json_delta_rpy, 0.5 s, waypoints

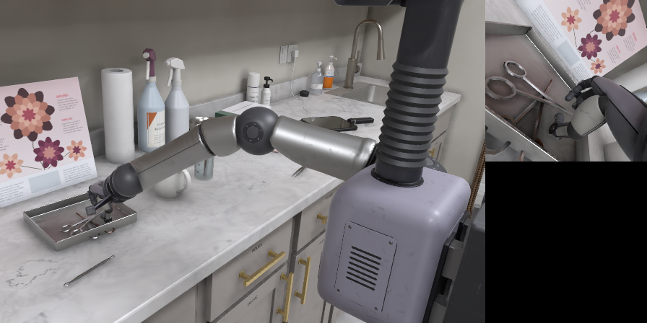R 709 21 14, 27 -9 -96, 94 -16 28, 16, tips 14 19 91, 14 58 91, 5 37 59, -8 34 54. Camera -106 578 558, 54 -75 -38, -79 -61 6

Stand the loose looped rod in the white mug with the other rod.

{"arm": {"position": {"x": -3.6, "y": 1.6, "z": 11.8}, "grip": 0.18, "thumb": {"thumb_x": 0.0, "thumb_y": 1.3, "thumb_z": -0.3}, "index": {"index_x": -0.2, "index_y": 0.6, "index_z": -0.4}, "middle": {"middle_x": 0.0, "middle_y": -0.8, "middle_z": 3.1}, "ring": {"ring_x": 0.0, "ring_y": -0.9, "ring_z": 1.9}}}
